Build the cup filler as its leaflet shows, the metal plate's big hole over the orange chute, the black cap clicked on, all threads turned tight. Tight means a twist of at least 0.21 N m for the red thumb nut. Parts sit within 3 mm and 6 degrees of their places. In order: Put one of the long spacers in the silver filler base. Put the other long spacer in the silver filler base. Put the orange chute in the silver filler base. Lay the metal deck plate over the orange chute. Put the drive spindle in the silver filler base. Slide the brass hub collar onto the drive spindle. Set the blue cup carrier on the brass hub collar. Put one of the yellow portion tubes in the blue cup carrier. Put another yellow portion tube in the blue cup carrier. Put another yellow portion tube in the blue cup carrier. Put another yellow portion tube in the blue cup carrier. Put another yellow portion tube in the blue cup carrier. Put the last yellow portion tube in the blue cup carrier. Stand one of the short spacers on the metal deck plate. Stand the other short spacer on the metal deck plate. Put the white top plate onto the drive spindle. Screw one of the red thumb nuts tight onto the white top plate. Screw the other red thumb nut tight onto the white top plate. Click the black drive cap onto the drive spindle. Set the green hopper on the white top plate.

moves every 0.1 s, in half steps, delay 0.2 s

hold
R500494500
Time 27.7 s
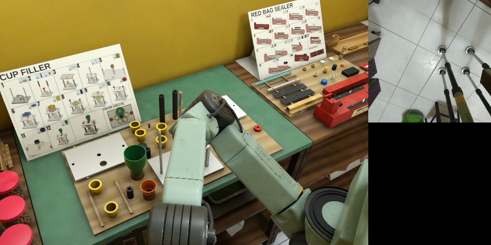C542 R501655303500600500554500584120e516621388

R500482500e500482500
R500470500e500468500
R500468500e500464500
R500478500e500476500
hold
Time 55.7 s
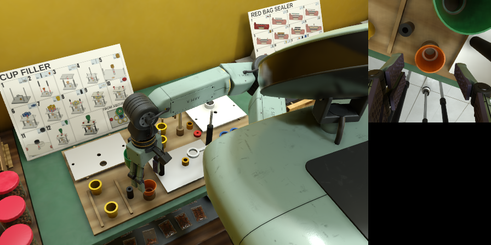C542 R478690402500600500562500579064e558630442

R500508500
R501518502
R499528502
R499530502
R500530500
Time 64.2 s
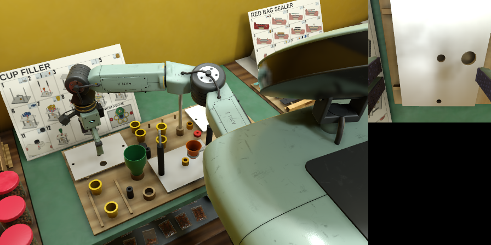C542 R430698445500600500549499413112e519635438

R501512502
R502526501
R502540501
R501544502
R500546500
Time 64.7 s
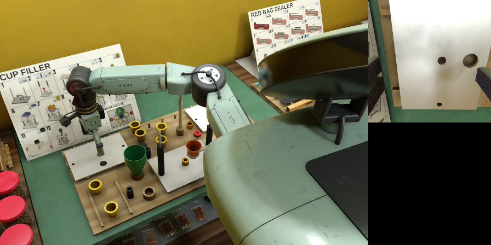C542 R430701445500600500549500413112e520636439

R499544498
R500532500
R500514500
hold
hold
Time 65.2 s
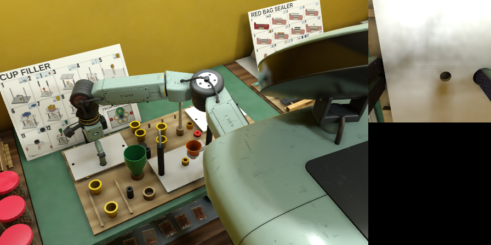C542 R430712445500600500549500413112e520641440

hold
R500500500500500500460
R500500500500500500460
R500500500500500500460
R500500500500500500460
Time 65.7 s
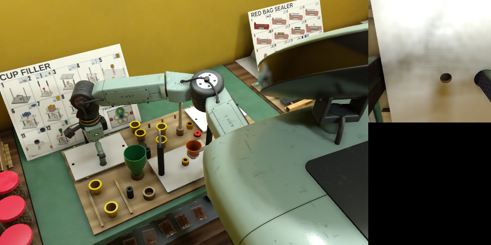C542 R430712445500600500549500413109e520642440

R500500500500500500490
R500500500500500500490
R500500500500500500490
hold
hold
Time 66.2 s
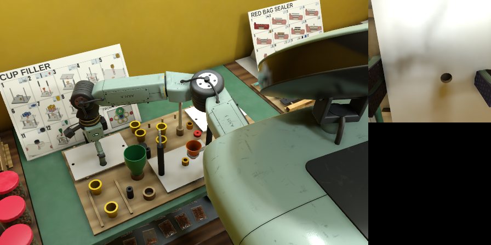C542 R430712445500600500549500413102e520642440

hold
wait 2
R500478500
R500452500
R504420499
R510400499
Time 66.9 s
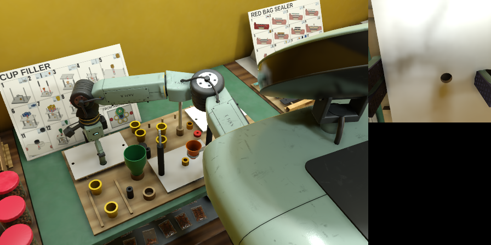C542 R430710445500600500549500413101e520641440

R518392497
R524392497
R536394494
R548398493
R562408491
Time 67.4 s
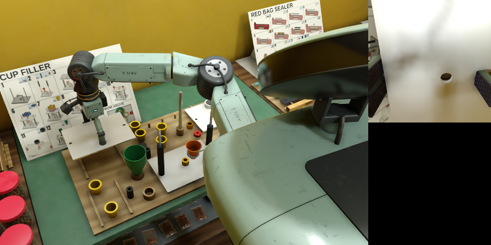C542 R434684445500600500549501413101e524629438

R574416490e563478503
R584430489e571490507
R592442489
R601454488
R604464485
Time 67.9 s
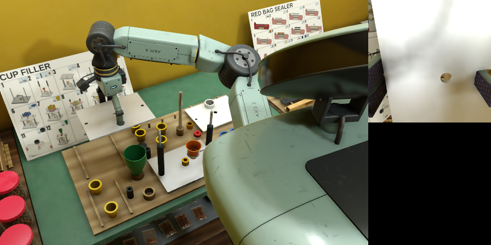C542 R453663442499600501549501413101e539620438

R608474486
R608480486
R608486486
R608492486
R606504485
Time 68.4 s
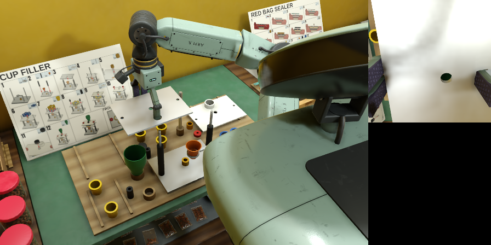C542 R477655439499600501549501413101e565617436

R594516488e590512466
R566530492e565510473
R536534494e537512485
R512522499
hold
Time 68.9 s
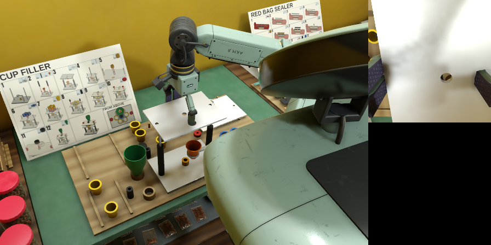C542 R502659436499600501549501413101e589620429

R500498500
hold
hold
R499500498
R499502498
R500508500
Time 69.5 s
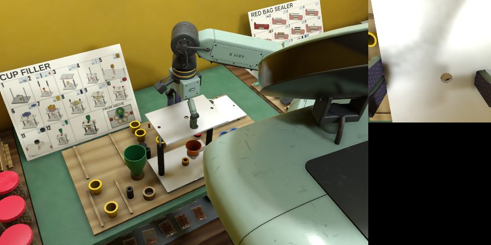C542 R503661436500600500549500413101e590622428

R502510499
R502512499
R500510500
R500506500
hold
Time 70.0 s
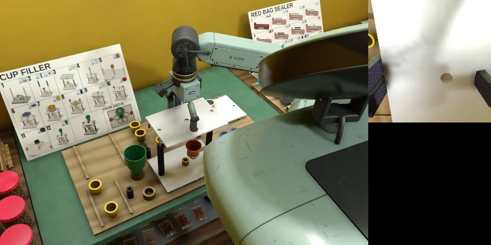C542 R503664436500600500549500413101e591623429

hold
hold
R500512500
R500530500
R500546500
R500552500
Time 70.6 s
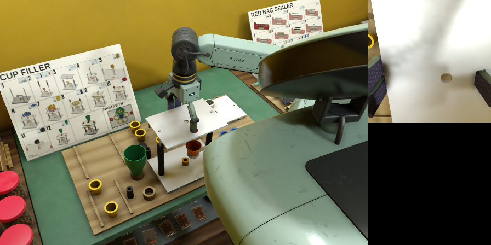C542 R503665436500600500549500413101e591623429

R500546500
R500534500
R501516498
R499504498
hold
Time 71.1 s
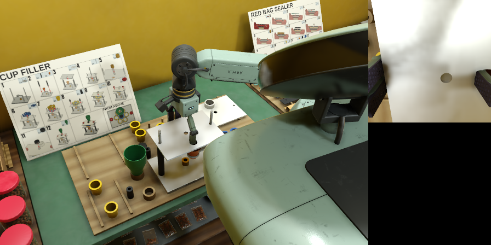C542 R503677436500600500549500413101e592629430

hold
R500502500500500500510
hold
hold
hold
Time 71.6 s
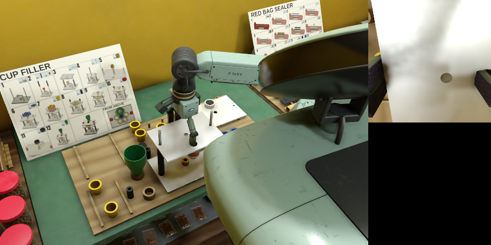C542 R503678436500600500549500413103e592629430

R500496500
R501476502
R500452508500494500500
R498434530500472500500
R495426557500448500460
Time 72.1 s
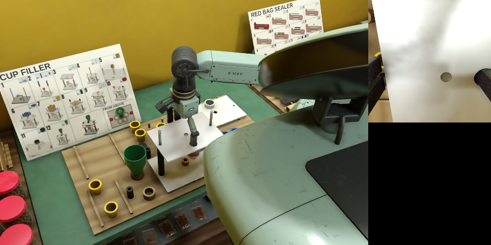C542 R503676436500600500549500413112e592629430

R496436582499432498460e466502520
R496448597499432498460e466484512
R494456604500456500460e462472506
R495462601502482499460
R496474584502496499460
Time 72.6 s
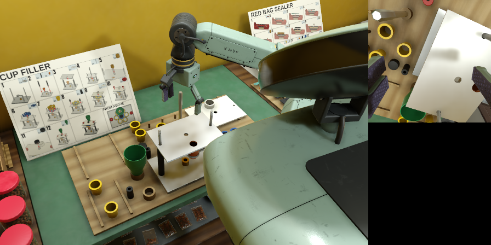C542 R502660452500600499582500443101e586626433

R497486563502500499460
R498494536502500499460
hold
hold
hold
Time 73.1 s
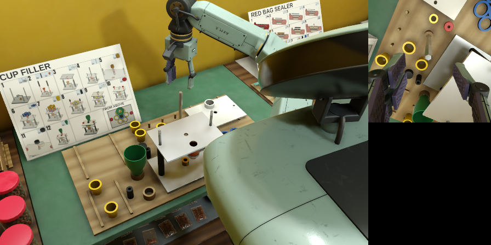C542 R501654471500600499586500449056e577623435

hold
R501512502
R501526502
R502540501
R502546499
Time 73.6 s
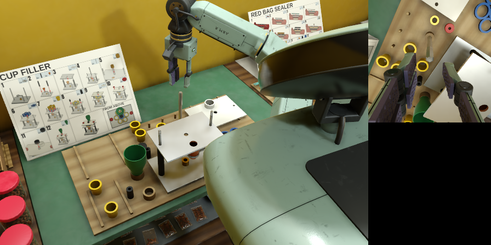C542 R501654471500600500586500450034e578624435

R500550500
R500552500
R500552500
R500550500
R500532500
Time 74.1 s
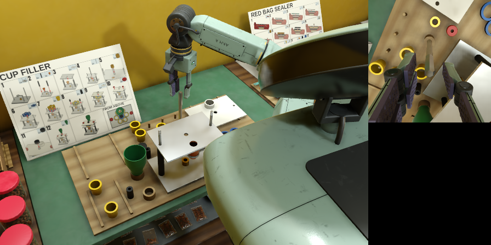C542 R501666471500600500586500450034e580629436

R500512500
R500504500
R500502500
hold
R500498500500500500466
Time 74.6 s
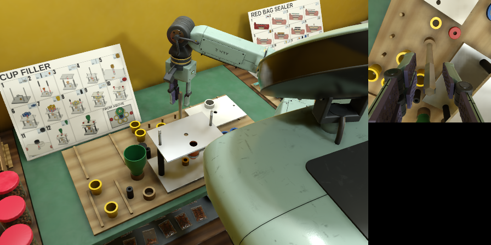C542 R501673471500600500586500450034e582633437

hold
R500500500
hold
hold
hold
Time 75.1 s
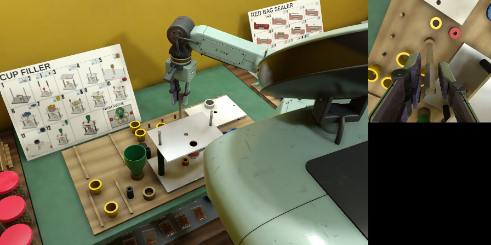C542 R501673471500600500586500450018e582633437

hold
hold
hold
hold
R500480500
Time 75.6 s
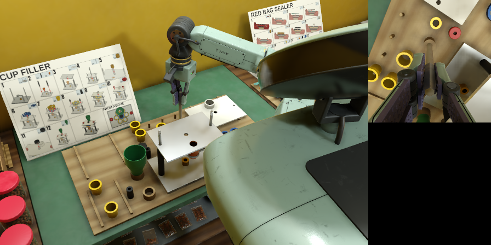C542 R501673471500600500586500449011e582633437

R500456500
R499432498
R499418498
R500406494
R501396487
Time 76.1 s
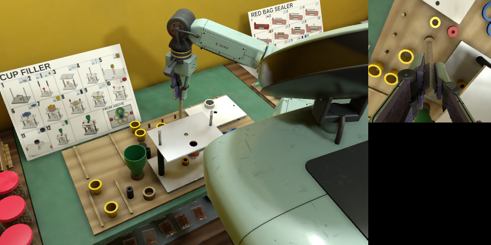C542 R501666471500600500586500450011e580629436

R502392477
R504400463
R505412443
R508432423
R511460406
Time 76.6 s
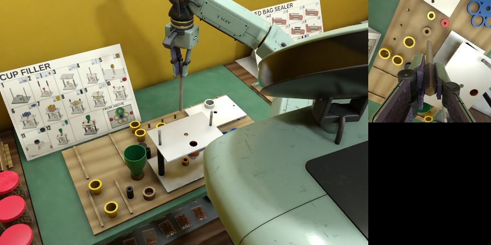C542 R501640466500600500586500450011e576616432

R511486397
R511504397
R511512406
R509518427e529498484
R506520455
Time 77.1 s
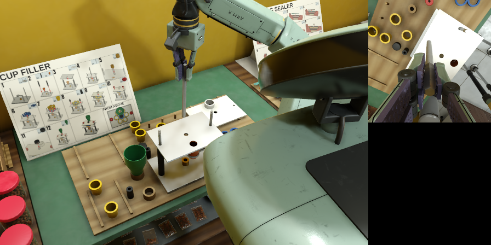C542 R504631443500600501586500450011e583610426

R502514479
R500506492
hold
R500500500
hold
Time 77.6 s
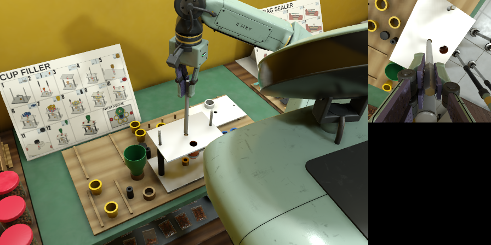C542 R505634432500600500586500450011e587610424

R502502501
R502504499
R502508499
R500512500
R500514500
R500512500
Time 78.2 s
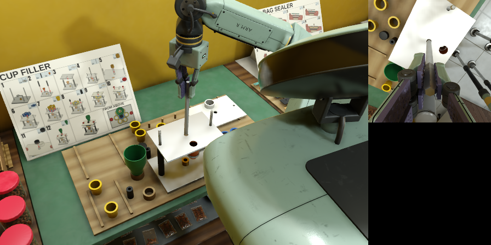C542 R506635432500600500586500450011e588611424

R500506500
hold
hold
R500516500
R500534500
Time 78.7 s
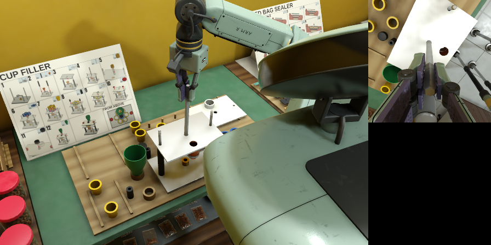C542 R506638432500600500586500450011e588612424

R500556500
R498568499
R499576498
R500574500e516528506
R500574500
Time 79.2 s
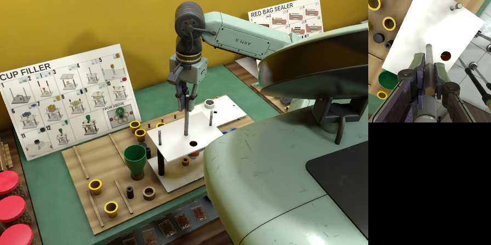C542 R506647432500600500586500449011e590617426

R500568500
R500556500
R500540500
R499520498
hold
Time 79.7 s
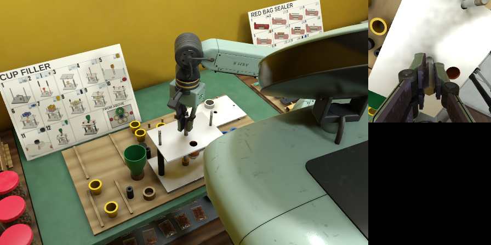C542 R505667432500600500586500449010e594625428

R500500500
hold
R500500500500500500516
hold
hold
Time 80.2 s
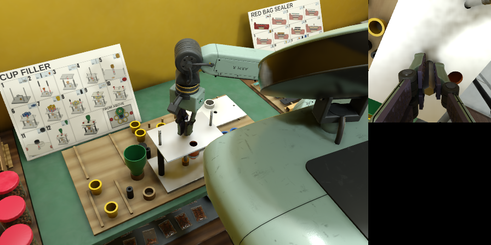C542 R505670432500600500586500449010e594626428

hold
hold
hold
R500498500
R500482500
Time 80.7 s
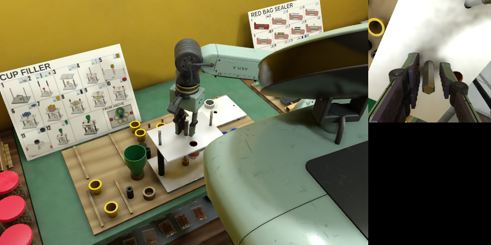C542 R505670431500600500586500450026e594626428

R500460500
R500440500
R501432502
R500436516
R503454534500502500511
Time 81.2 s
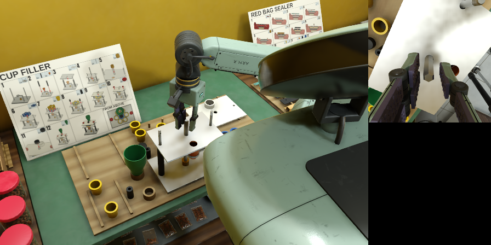C542 R505663431500600500586500449026e593623428

R505480563
R510504587500504500500
R510524597500506500500
R510534597500506500500
R509544597502506499500
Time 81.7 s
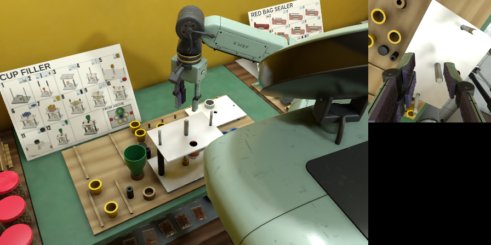C542 R506653444500600500586500448037e591621428

R509552591502506499500
R509564585502506499500
R509576576502508499500
R504586559
R503594547502506499500
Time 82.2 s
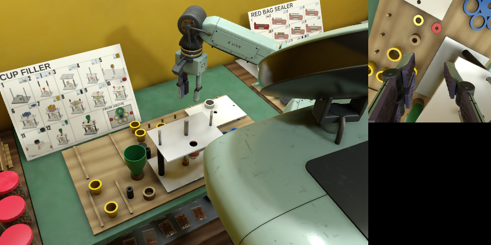C542 R509665468500600499582499443037e588629433

R503600534502506501500
R502596522502506501500
R501580510
R499558504
R500532500
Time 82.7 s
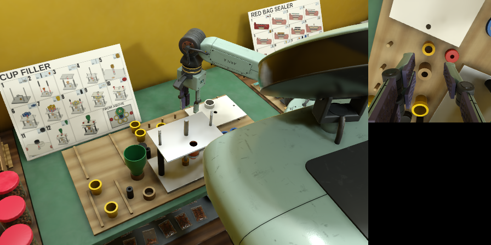C542 R510689479500600499579500439037e588641436

hold
hold
hold
R502512499
R502524499
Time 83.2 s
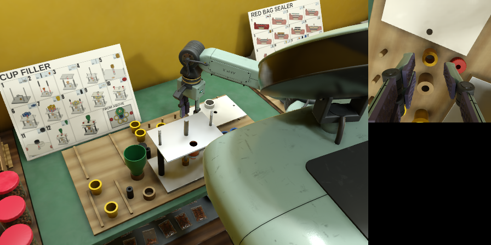C542 R509697480500600500579500439037e588645437

R502532499
R500532500
R500532500
R500530500
R500522500
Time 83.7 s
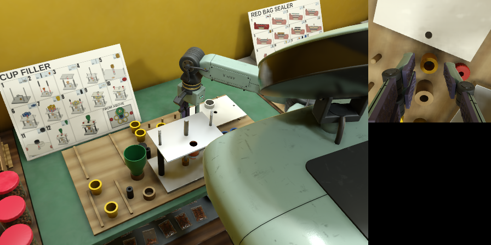C542 R510703479500600500579500439037e589648437

R500510500
hold
R500500500
R500500500500500500463
hold
hold
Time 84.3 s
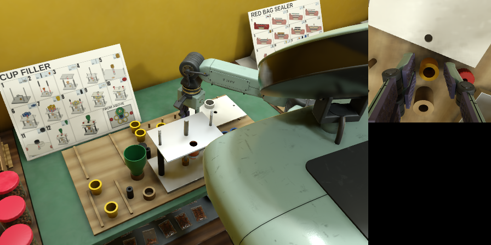C542 R510707480500600500579500439037e589650437

hold
hold
hold
hold
hold
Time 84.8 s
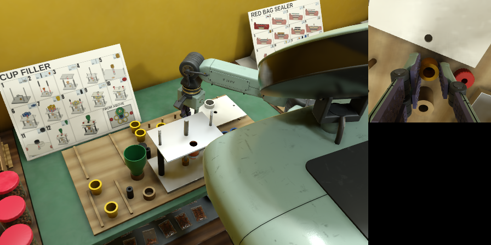C542 R510707480500600500579500439023e589650437

hold
hold
R500480500
R499456498
R499430496
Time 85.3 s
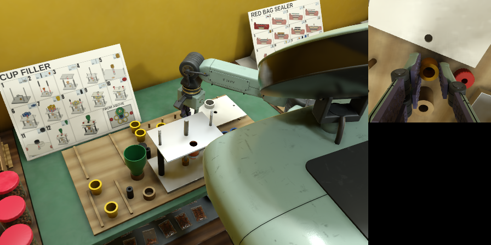C542 R510707479500600500579500439022e589650437

R498412492
R498402484
R497400476
R499402465
R496408455
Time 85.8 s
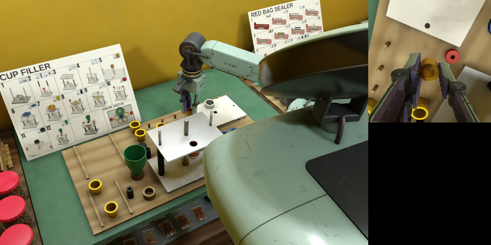C542 R509686477500600500579500439022e589641436

R495416443
R493424431
R492434421
R490442411
R491454407
